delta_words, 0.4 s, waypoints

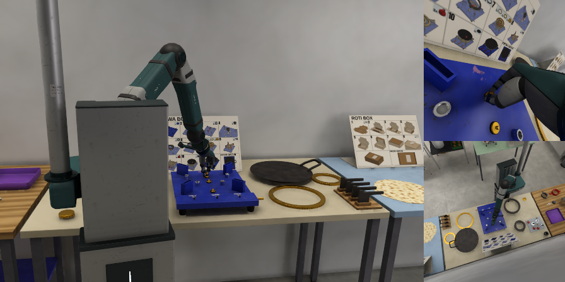R -8 583 1598, 0 100 0, 54 0 84, 2, tips 18 34 125, 17 57 125, 6 45 71. Base. Camera 1464, 1 26 97, 100 -3 0

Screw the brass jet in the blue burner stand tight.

R right 1 near 1 cw 1 open 9t498495500i498507500m500500499 B500500500
